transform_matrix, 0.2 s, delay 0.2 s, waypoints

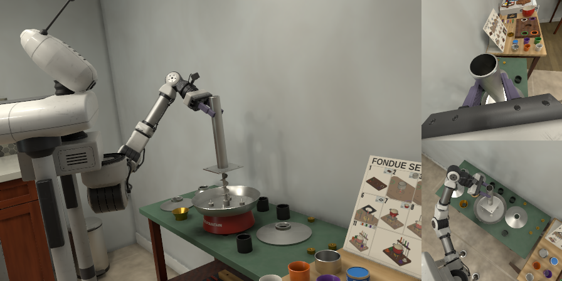R 651 321 456, 56 -61 -57, -74 -67 -1, 41. Base. Camera 343 -1229 652, 17 97 -19, 97 -19 -11
matrix: 0.374 -0.742 0.557 0.651 -0.426 -0.671 -0.607 0.321 0.824 -0.011 -0.566 0.456; gripper: 0.041
base: 0.000 0.000 0.000

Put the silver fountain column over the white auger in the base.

matrix: 0.375 -0.743 0.554 0.650 -0.425 -0.669 -0.609 0.321 0.824 -0.007 -0.567 0.377; gripper: 0.026
base: 0.000 0.000 -0.001
